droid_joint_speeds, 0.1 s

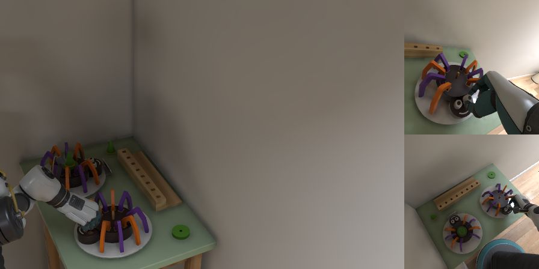R joints -57 31 125 -25 -72 131, 135 -422 76, 27 -2 -96, -1 -100 2, 6, tips 15 32 124, 16 60 125, 7 45 63, -10 43 56, -22 42 51. Torso joints 460. Base. Camera -977 -865 1156, 84 10 -54, 16 -98 7

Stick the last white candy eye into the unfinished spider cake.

[0.43, -0.03, 0.08, 0.48, -0.78, -0.81, 1.00, 0.000, 0.000, 0.000, 0.000, 0.000, 0.000, 0.000, 0.000, 0.000, 0.000, 0.000, 0.000, 0.000, 0.000, 0.000, 0.000, 0.000, 0.000, 0.00]
